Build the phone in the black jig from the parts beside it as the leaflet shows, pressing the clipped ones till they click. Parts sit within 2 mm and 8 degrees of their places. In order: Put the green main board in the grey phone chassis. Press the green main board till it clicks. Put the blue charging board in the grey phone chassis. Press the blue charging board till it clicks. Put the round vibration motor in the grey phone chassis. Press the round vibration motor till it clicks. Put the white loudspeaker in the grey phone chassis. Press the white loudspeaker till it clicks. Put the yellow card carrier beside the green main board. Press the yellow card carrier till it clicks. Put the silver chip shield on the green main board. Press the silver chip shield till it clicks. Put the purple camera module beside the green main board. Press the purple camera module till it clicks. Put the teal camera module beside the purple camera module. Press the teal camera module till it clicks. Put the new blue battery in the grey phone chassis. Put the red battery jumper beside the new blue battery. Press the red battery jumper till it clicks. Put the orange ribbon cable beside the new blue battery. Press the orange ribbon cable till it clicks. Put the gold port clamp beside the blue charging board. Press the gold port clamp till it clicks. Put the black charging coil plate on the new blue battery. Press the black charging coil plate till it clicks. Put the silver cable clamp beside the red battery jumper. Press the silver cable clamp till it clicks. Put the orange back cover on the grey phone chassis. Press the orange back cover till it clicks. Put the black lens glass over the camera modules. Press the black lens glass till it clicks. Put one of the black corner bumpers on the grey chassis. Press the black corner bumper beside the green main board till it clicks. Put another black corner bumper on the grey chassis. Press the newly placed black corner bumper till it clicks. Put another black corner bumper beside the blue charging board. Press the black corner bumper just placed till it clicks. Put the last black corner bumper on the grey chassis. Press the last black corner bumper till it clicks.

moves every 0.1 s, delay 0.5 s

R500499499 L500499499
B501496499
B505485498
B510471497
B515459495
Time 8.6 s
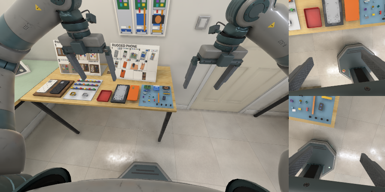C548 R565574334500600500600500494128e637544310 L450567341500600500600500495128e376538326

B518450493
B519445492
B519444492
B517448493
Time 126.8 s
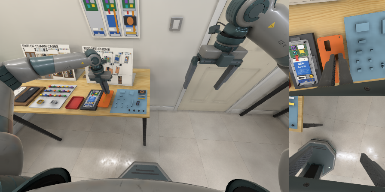C548 R565574334500600500600500494128e637544310 L428627377500600500600500494009e366550318

L490509500
hold
hold
hold
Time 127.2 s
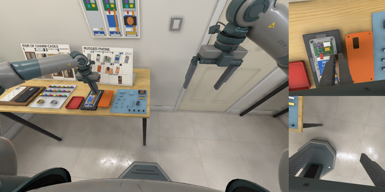C548 R565574334500600500600500494128e637544310 L410631378501600500600499494009e359551311

hold
hold
L502498499
hold
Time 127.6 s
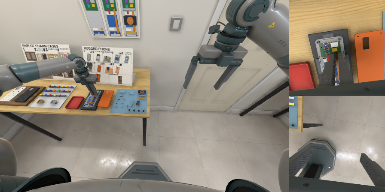C548 R565574334500600500600500494128e637544310 L407634379500600500600500494009e359552310

hold
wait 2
L501502499500500500495
L501505498500500500495
L500507498
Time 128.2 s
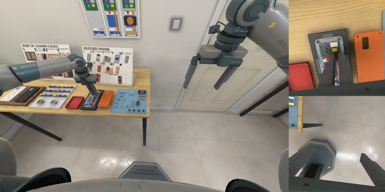C548 R565574334500600500600500494128e637544310 L408633379500600500600500494009e359552310

L500506499
L500504499
L501501499500499500514
L501499499500499500505
hold
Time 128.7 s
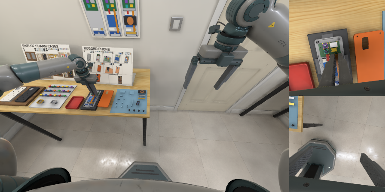C548 R565574334500600500600500494128e637544310 L408635378500600500600500494008e359553310

L501500499
hold
L500495499
L500492496
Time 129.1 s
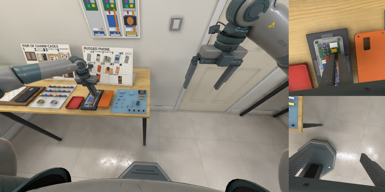C548 R565574334500600500600500494128e637544310 L408636378500600500600500495021e359553310

L499492480501501500500
L499495465
L499497467
L499498479
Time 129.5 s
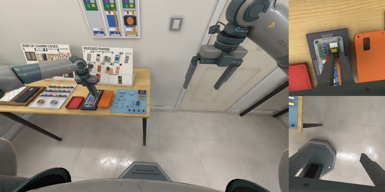C548 R565574334500600500600500494128e637544310 L408636378500600500600500495013e359553310

L500499492
L500500498499500500487
hold
hold
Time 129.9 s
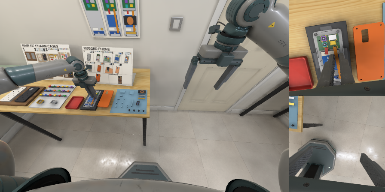C548 R565574334500600500600500494128e637544310 L407634370500600501600500495013e354553304

hold
L501499499
L501501499
L501505499
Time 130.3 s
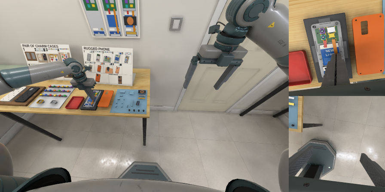C548 R565574334500600500600500494128e637544310 L407634369500600500600500494000e354553303

L500508499
L500510499
L500508499
L500507499
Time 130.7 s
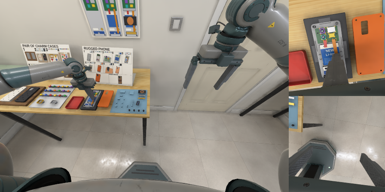C548 R565574334500600500600500494128e637544310 L407634369500600500600500494000e354553304

L500504499
L500501499
hold
hold
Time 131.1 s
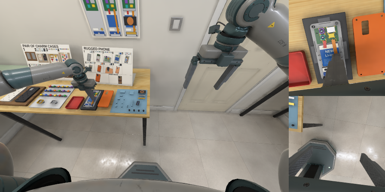C548 R565574334500600500600500494128e637544311 L407636369500600500600500494000e354554304

hold
L500496499
L500492500500500500523
L501485505
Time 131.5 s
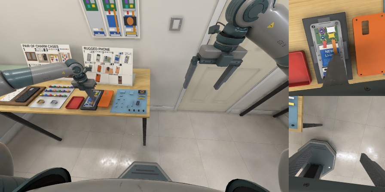C548 R565574334500600500600500494128e637544310 L407636369500600500600500494000e354554304

L501481511
L502485520
L503494526e515495520
L502504523e515500519
L501509515
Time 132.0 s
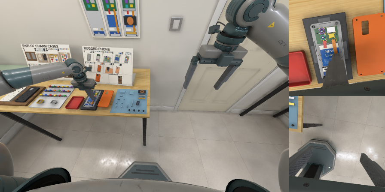C548 R565574334500600500600500494128e637544310 L407635369500600500600500494019e354553304

L500508506
hold
hold
hold
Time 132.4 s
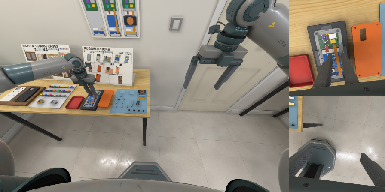C548 R565574334500600500600500494128e637544310 L408631376500600500600500494023e358551309

L501499499
hold
L500500499500499500497
L499501499500497500496
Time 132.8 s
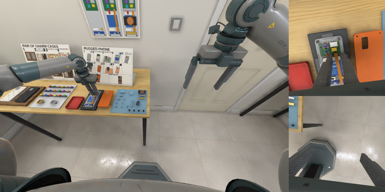C548 R565574334500600500600500494128e637544310 L408634378500600500600500495023e359553310

L499502499500496500500
L499504499500497500497
L500505499
L500505499500499501497
hold
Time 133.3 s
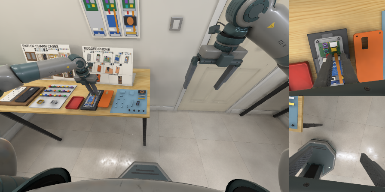C548 R565574334500600500600500494128e637544310 L408634378500600500600500495019e359553310

hold
L500500499501500500500
L500499499
L500499499500500500497
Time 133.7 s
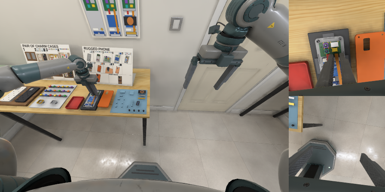C548 R565574334500600500600500494128e637544310 L408636378500600500600500498013e359554310

L501499500500500500500
L501499500500500500497
hold
hold
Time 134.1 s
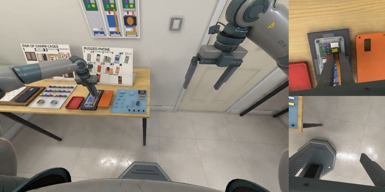C548 R565574334500600500600500494128e637544310 L407636378500600500600500499013e359554310

hold
L500498499
L500497499
L501496499500501500500
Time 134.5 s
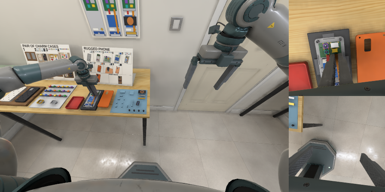C548 R565574334500600500600500494128e637544310 L408636379500600500600500499009e359554310

L502497499500504500500
L502498499500505500500
L502499499
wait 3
L500500499
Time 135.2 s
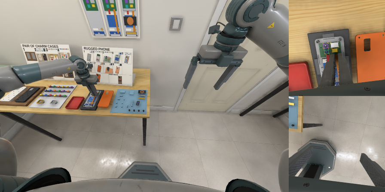C548 R565574334500600500600500494128e637544310 L408636379500600500600500496009e359554310

L500501499
L500501499
L500500499500500500505
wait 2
L501495499
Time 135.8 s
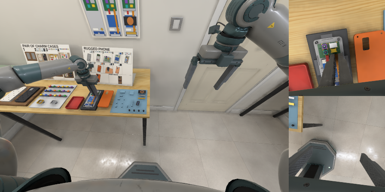C548 R565574334500600500600500494128e637544310 L408636379500600500600500494009e359554310

L500492496
L499492480
L498495464
L498498466
L499499479
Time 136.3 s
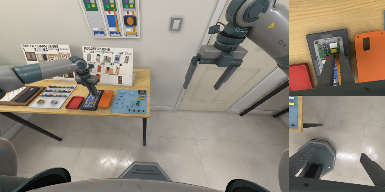C548 R565574334500600500600500494128e637544310 L408636379500600500600500494014e359554310

hold
L501499498500500500487
L501499499
hold
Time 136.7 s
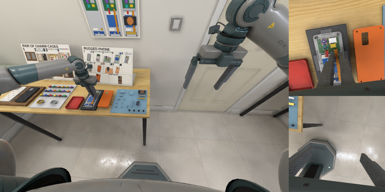C548 R565574334500600500600500494128e637544310 L407634372500600500600500494014e355553304

hold
hold
L500501499
L500505500
